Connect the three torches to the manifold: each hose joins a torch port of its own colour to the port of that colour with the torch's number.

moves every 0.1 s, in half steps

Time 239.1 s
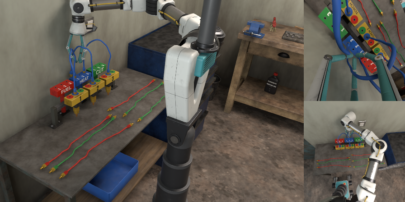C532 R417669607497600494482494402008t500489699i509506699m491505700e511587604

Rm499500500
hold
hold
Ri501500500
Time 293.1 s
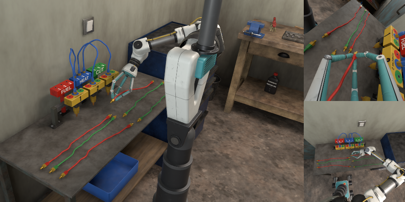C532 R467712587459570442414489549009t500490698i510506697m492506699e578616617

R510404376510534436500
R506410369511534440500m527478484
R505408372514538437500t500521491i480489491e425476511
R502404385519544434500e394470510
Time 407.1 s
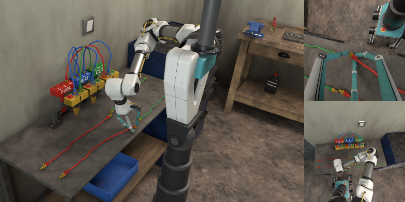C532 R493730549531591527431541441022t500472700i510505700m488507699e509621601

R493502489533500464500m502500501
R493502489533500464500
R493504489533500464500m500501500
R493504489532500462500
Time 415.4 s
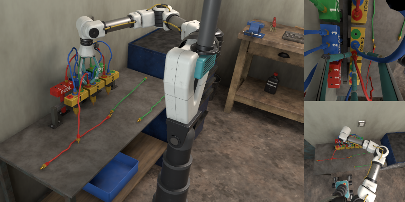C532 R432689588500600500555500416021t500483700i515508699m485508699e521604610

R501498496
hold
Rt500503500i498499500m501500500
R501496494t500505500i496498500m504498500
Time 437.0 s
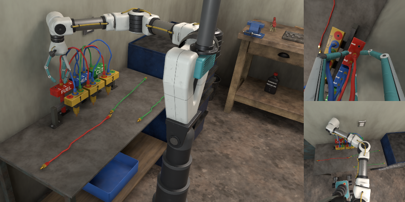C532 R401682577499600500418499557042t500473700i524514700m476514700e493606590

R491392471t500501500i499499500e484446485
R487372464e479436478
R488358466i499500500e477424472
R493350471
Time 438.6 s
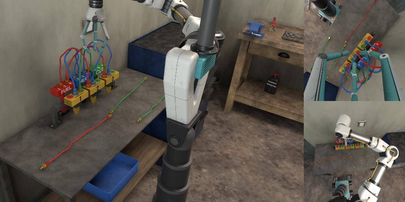C532 R446642576496600497408498538040t500473700i523513700m477513700e531590613

R622596496496478501500
R618602493496478501500
R611610491496480501500
R606614490496480501500
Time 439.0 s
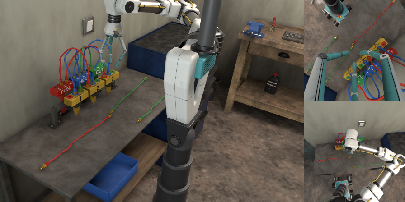C532 R465658576495600494404497527040t500473700i523513700m477513700e550599618

R602616488499480502500e614544504
R598618489499480502500e611538499
R591620495499480502500e605536494
R581622502497480503500e601532491
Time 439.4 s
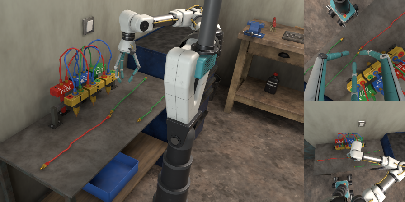C532 R481677575495600493401496517040t500474700i523513700m477513700e567605619

R570624510497480503500
R565626514497482503500
R566630509499484504500
R564630503499486504500
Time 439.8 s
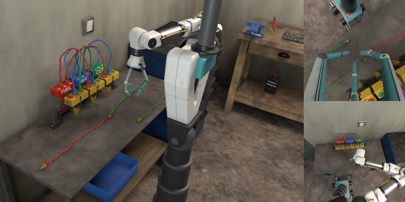C532 R491698577494599490400495507040t500474700i523513700m477513700e579610617

R561626490
R552618478500494502500
R540600470
R530578470
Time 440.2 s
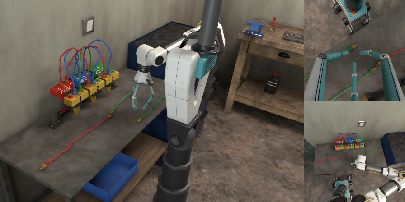C532 R500717575493599490400494502040t500474700i523513700m477513700e584615615

R518548479
R509524488
hold
hold
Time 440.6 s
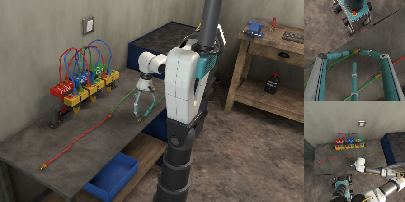C532 R502723573493599490400493502040t500474700i523513700m477513700e584618615

hold
hold
R503510495
R506522492500502500500
R506530492
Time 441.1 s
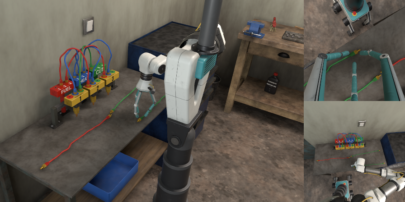C532 R502724573493599490400493502040t500474700i523513700m477513700e584618615

R505528495500502500500
R501522496
R501516496
R500512498
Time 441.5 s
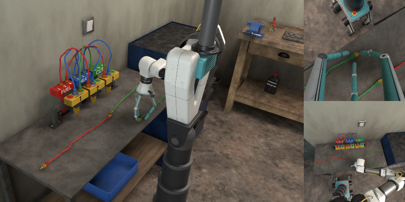C532 R503729572493599490400493503040t500474700i523513700m477513700e583620615

R501510498
hold
hold
hold
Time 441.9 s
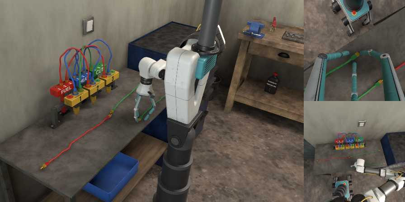C532 R503730572493599489400493503041t500474700i524514699m477513700e583621615

Rt500513500m510494500
Rm512493500
hold
hold
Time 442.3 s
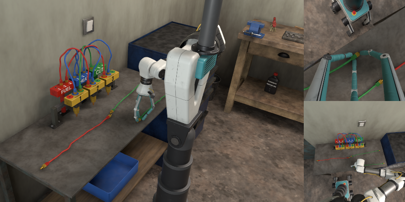C532 R503730572493599489400493503023t500486700i524514699m489507700e583621615

hold
R502502500
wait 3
R505502503489500507500t500502499
R507502504476500514500
R510502508466500520500t500503498
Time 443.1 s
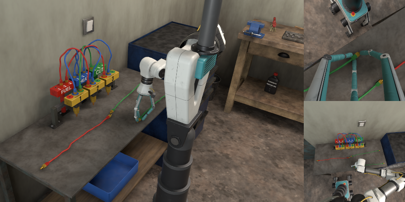C532 R503730572490598484400491504022t500487699i524514699m489507700e586619614

R511500510462500523500t500501499
R508500508461500526500m499499500
R506500509459500526500t500499502m498498500
R506500509459502526500t500498502m496497500
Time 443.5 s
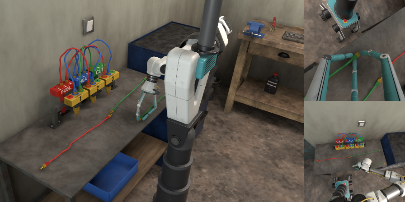C532 R503730572479591464402479506022t500488699i523514700m489507699e594614613

R507500511459502526500t500497503m496497501
R507502511459502528500t500495502
R506504509459500528500
R504506507459500528500
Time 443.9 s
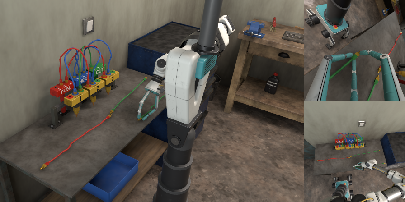C532 R504729573467577445406468513023t500487700i523514700m488506700e597612612

R503506505459500526500
R501504506459502526500e463532509
R501504504461502526500t500500498m502502500
R499500502472502521500
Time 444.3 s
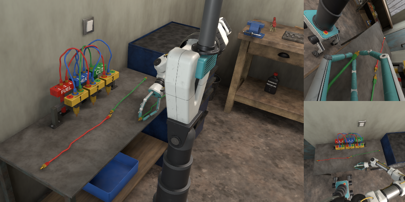C532 R504729573457558430411460521023t500486700i523514700m488506700e592616613

Rt500501497m503503500
R498494499t500500499m501500500
Rt500500501m500499500
Rm499498500
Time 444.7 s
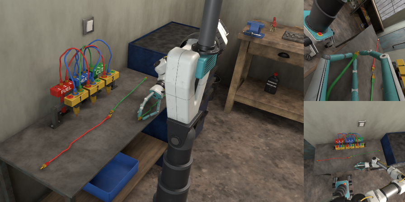C532 R504729573454550427413457525023t500486698i523514700m489508700e590619613

hold
hold
Rt500502500i495497500m501499500
R500496498i490494500
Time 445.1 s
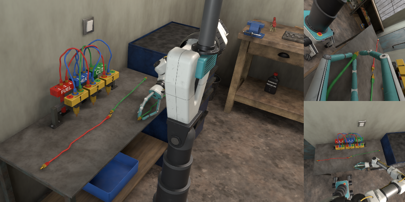C532 R504729573454550427413457525022t500487699i522513700m488507700e590619613

Rt500499500i489494500
Rt500503499i498499499m505497498
Rt500508498i497498497m510494496
Rt500509497i497498497m510494496
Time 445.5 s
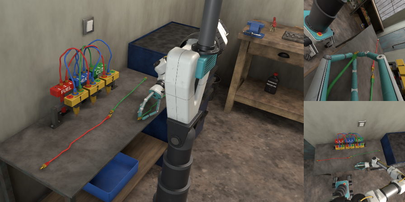C532 R504729573454550427413457525013t500488699i514508698m491507699e590619613

R501496496t500508498i495497498m509493497
R501494496t500509497i494496498m511490495
Rt500510496i492495497m513489494
Rt500511496i492496497m513488494
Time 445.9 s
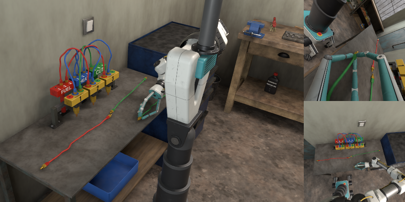C532 R504728573454550427413457525010t500490699i512507697m492507699e590618613

Ri493497498
Rm513487493
hold
hold
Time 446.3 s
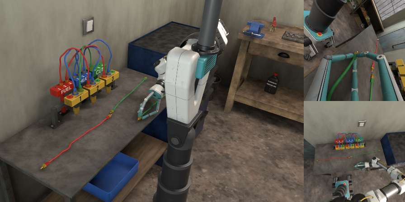C532 R504728573454550427413456525009t500490698i511507697m492507699e590618613

R500482498502502491500t500516494i488493495m519483490
R499464496504506481500t500517494i486492495m520482489
R499436496508510463500m521482489
R497416495511516450500
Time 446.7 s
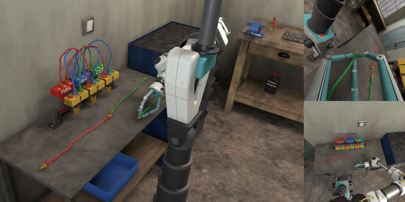C532 R504725573457555428411464526009t500490698i511506697m492506699e593615613

R483404498515522439500m521482489
R470400503518528434500t500517493
R455402509519532430500t500519493i485492494m522481488
R437408519523538425500t500521491i482490492m525479485
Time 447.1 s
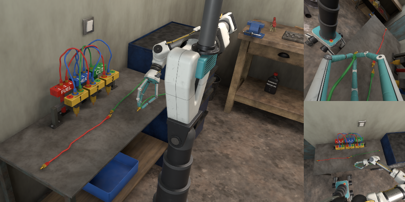C532 R501711574471573438407493535009t500490698i511506697m492506699e599608612

R418412527529544421500t500524489i477488490m529476482
R398414538537550420500t500525489
R385416545541554421500t500524490i477487490e324506539
R377420553546556424500m530475482e298498531
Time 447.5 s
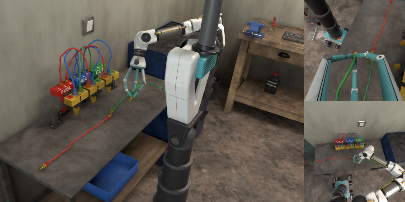C532 R489699581494590456421522558008t500491698i510507697m492506699e581610617

R374424560547556429500e288482517
R375430564549552437500e288476498
R376436568547548446500e294472480
R378442566545542455500e303472464
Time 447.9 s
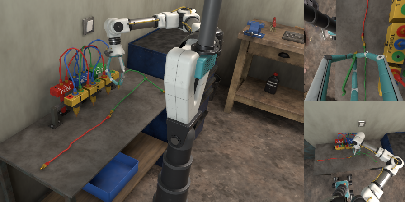C532 R470689593518596478451528583008t500491698i510507697m492506699e547607618

R375448562542536461500e311474448
R380460549532526472500i476485488m532481483e330478439
R385470535521516483500
R405486522
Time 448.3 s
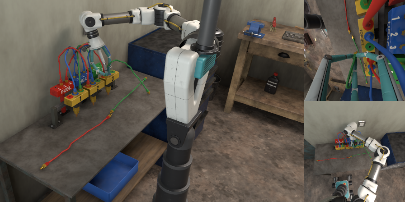C532 R452683602533594491470519594008t500491698i511506697m493507699e519603609

R427498515506504499500
R455504509
R477502505
hold
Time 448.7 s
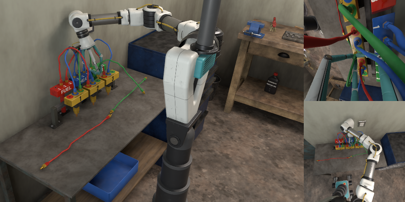C532 R443684604535594494472517594008t500491698i511506697m493507699e509604603

hold
hold
hold
hold
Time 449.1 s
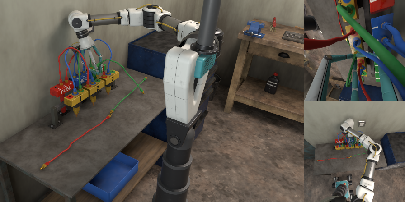C532 R442684604534594495471516594008t500491698i511506697m493507699e509604603

hold
hold
hold
hold
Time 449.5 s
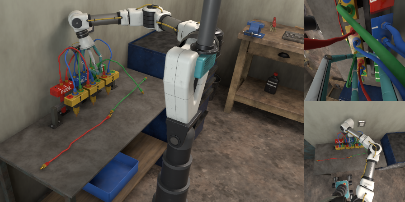C532 R442684604534594495471516595008t500491698i511506697m493507699e509604603

hold
hold
hold
R497494497509500502500
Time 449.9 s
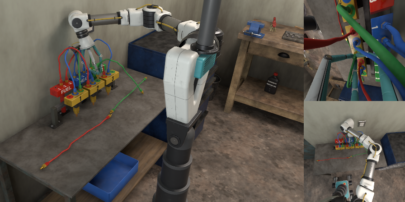C532 R442684605534594495472516595008t500491698i511506697m493507699e509604603

R496494493521498501500
R495498489527496502500
R495502489525496502500
R496508491517498502500
